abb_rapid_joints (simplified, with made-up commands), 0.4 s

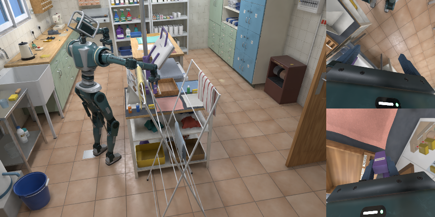R joints 87 88 -112 93 -92 67 -72, 349 -536 122, -1 -1 -100, -98 21 1, 33. L joints 107 32 -83 117 -69 97 -93, 342 83 384, 0 0 -100, 0 100 0, 110. Torso joints 487. Base. Camera -1151 -1913 1134, 65 55 -52, 63 -78 -4
T_ROB_R: MoveAbsJ [87.4,88.3,-111.5,93.1,-92.2,66.8,-72.3], v10, fine, tool0;
T_ROB_R: g_MoveTo 33.3;
T_ROB_L: MoveAbsJ [107.5,32.3,-82.9,117.2,-69.2,97.5,-92.8], v10, fine, tool0;
T_ROB_L: g_MoveTo 110.0;
Set_torso [486.6];
Set_base [0.0,0.0,0.0];

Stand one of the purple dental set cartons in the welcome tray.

T_ROB_R: MoveAbsJ [86.9,85.8,-110.5,91.5,-91.5,67.1,-58.7], v50, fine, tool0;
T_ROB_R: g_MoveTo 30.6;
Set_base [-0.1,0.0,0.0];
